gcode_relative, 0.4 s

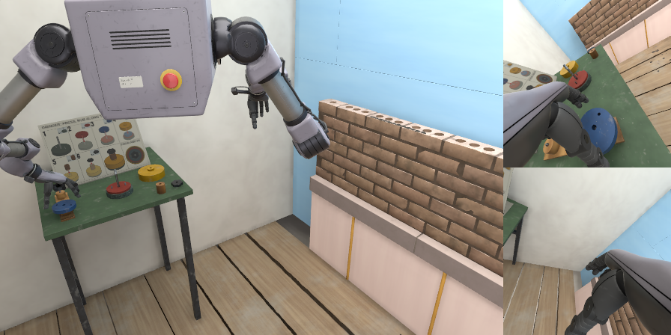R 446 -250 1159, 4 -1 -100, 100 -2 4, 96, tips 15 -12 123, 26 105 124, 5 106 125, -16 106 122, -40 102 103. L 318 501 922, 0 0 -100, -70 71 0, 96, tips 15 11 123, 26 -105 125, 5 -105 125, -11 -40 66, -27 -37 59. Base. Camera -888 -205 1607, 90 -2 -44, -4 -100 -4

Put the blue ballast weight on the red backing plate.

T2 G91 G1 X0.0 Y-0.6 Z-21.7
T2 M100 (index) 0.0 -0.9 0.1
